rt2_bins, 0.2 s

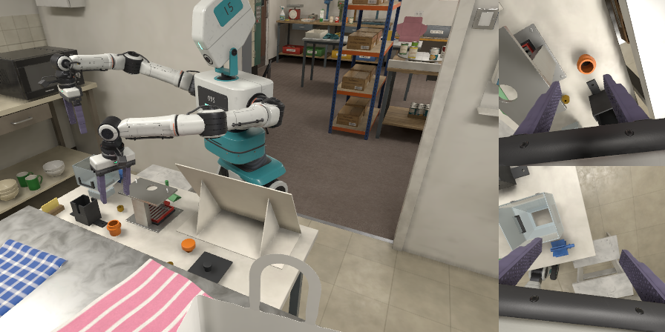R 570 -380 278, 0 0 -100, 0 -100 0, 128. L 608 63 169, 7 -18 -98, 99 8 6, 70. Base. Camera 889 1083 810, -57 -66 -48, -76 66 0

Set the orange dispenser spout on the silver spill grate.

0 128 128 128 128 128 128 0 138 126 99 119 135 164 115 128 128 128
